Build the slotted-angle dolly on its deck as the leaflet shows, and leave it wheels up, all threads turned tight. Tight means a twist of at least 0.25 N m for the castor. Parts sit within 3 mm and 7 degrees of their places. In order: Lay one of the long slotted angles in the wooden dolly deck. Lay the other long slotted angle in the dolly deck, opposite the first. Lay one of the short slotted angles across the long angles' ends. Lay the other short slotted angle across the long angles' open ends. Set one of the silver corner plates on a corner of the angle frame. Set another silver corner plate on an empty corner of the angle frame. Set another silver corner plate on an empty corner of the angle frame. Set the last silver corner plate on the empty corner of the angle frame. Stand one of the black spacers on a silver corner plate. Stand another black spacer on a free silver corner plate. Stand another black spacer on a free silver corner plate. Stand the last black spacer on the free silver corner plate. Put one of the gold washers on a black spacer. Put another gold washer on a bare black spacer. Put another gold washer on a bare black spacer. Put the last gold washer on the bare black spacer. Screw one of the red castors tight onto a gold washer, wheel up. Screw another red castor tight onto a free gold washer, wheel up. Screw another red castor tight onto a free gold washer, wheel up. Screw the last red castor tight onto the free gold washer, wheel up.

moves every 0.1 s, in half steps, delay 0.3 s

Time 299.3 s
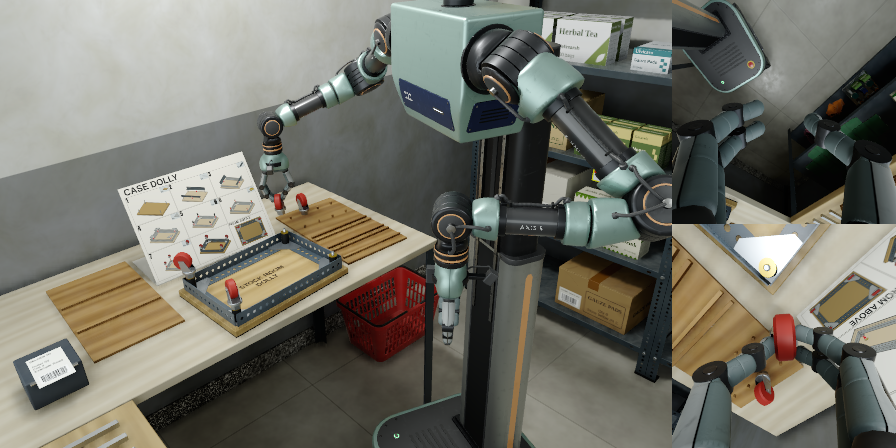C527 R445683662500600500400500495014t500485644i512516646m488516646e518596679 L543668468500600500479500402039t500529645i512473646m488473646e621604454

R499492460500420500500
R499498472500440500500
R499504482500462500500
R501504492500482500500
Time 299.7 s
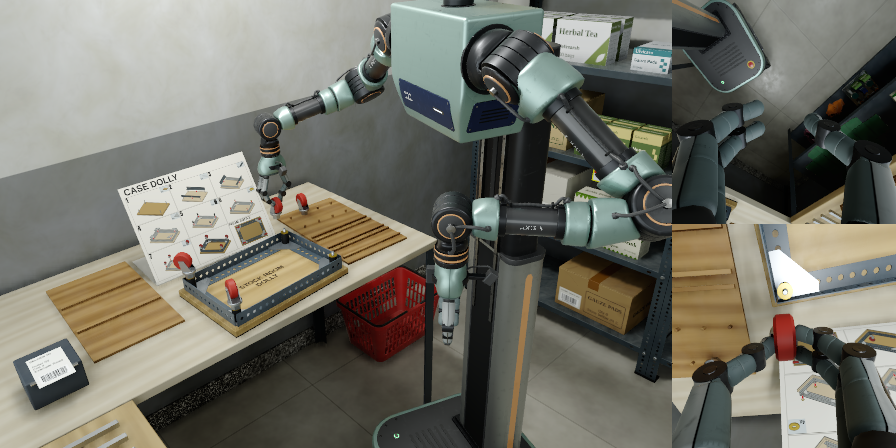C527 R444681653500600500424500435014t500485644i512516646m488516646e518601675 L543668468500600500479500402039t500529645i512473646m488473646e621604454

hold
R502498500
hold
R506498499
